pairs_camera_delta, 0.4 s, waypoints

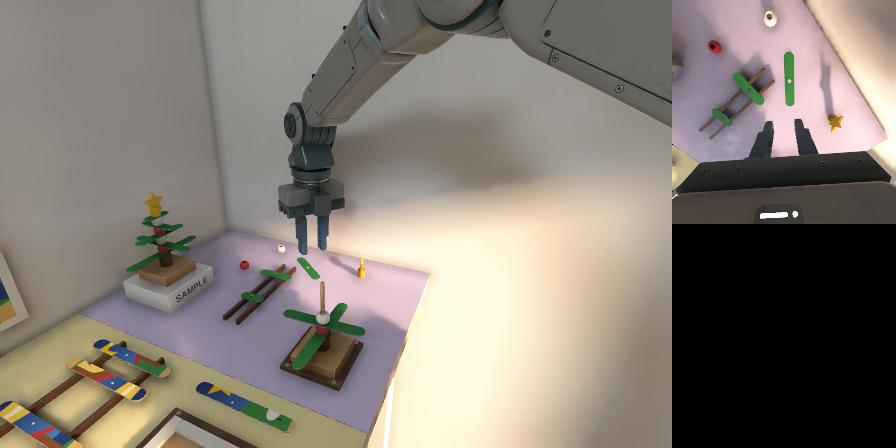R -44 40 674, -1 92 40, 87 -19 46, 29. Camera 392, 1 -92 -40

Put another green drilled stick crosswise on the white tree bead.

position x=-4 y=+21 z=+44 rotation rx=+0.4 ry=+2.2 rz=+1.2
